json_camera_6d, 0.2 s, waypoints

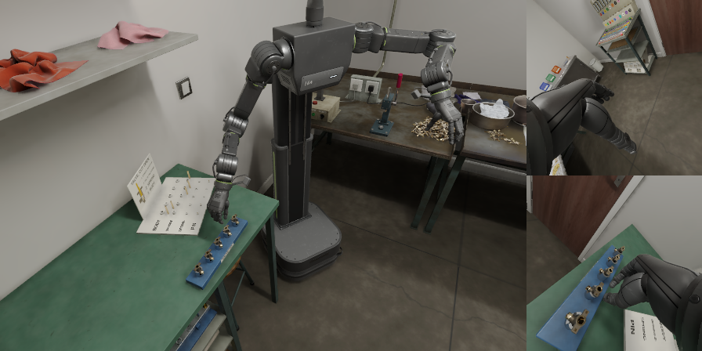R -144 159 1046, 6 77 63, -42 60 -69, 5, tips 12 27 105, 13 52 105, 5 37 62, -8 34 55, -18 33 50. L 612 -142 1000, 6 77 64, -44 -55 71, 81, tips 13 10 103, 18 -89 104, 3 -90 105, -11 -90 102, -24 -88 86. Base. Camera 880, -6 -77 -64
{"right": {"position": [-0.144, 0.159, 1.046], "rotation": [0.907, 0.220, -0.359, -0.416, 0.596, -0.686], "gripper": 0.005, "thumb": [0.012, 0.027, 0.105], "index": [0.013, 0.052, 0.105], "middle": [0.005, 0.037, 0.062], "ring": [-0.008, 0.034, 0.055], "little": [-0.018, 0.033, 0.050]}, "left": {"position": [0.612, -0.142, 1.000], "rotation": [-0.898, 0.320, -0.301, -0.435, -0.554, 0.709], "gripper": 0.081, "thumb": [0.013, 0.010, 0.103], "index": [0.018, -0.089, 0.104], "middle": [0.003, -0.090, 0.105], "ring": [-0.011, -0.090, 0.102], "little": [-0.024, -0.088, 0.086]}, "base": [0.000, 0.000, 0.000]}

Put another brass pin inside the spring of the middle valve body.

{"right": {"position": [-0.195, 0.064, 1.151], "rotation": [0.912, 0.213, -0.350, -0.405, 0.600, -0.690], "gripper": 0.005, "thumb": [0.012, 0.027, 0.105], "index": [0.013, 0.052, 0.105], "middle": [0.005, 0.037, 0.062], "ring": [-0.008, 0.034, 0.055], "little": [-0.018, 0.033, 0.050]}, "left": {"position": [0.612, -0.143, 1.001], "rotation": [-0.898, 0.320, -0.301, -0.435, -0.553, 0.710], "gripper": 0.081, "thumb": [0.013, 0.010, 0.103], "index": [0.018, -0.089, 0.104], "middle": [0.003, -0.090, 0.105], "ring": [-0.011, -0.090, 0.102], "little": [-0.024, -0.088, 0.086]}, "base": [0.000, 0.000, 0.000]}
